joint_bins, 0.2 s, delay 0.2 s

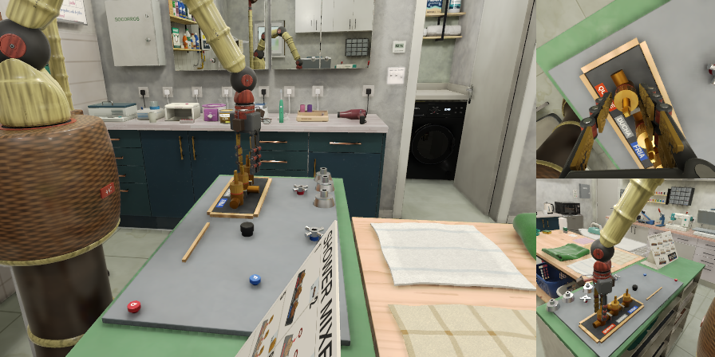R joints -27 29 39 83 0 29 142, 543 266 965, 1 0 -100, 91 -41 1, 46. Torso joints 411. Base. Camera 777 -818 1307, -14 93 -33, 99 14 -2

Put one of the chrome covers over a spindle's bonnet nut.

128 124 127 130 128 131 128 88 128 128 128 128
